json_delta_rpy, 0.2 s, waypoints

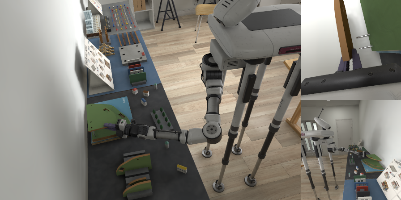R 882 147 119, 93 -36 -1, 0 1 -100, 10. Base. Camera 637 1021 1084, -2 -74 -68, -99 10 -8

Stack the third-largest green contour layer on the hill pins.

{"arm": {"position": {"x": -4.5, "y": 0.2, "z": 1.3}, "rotation": {"roll": -0.2, "pitch": -0.3, "yaw": -1.3}, "grip": 0.00}, "base": {"forward": -0.1, "left": 0.0, "turn_left": 0.0}}
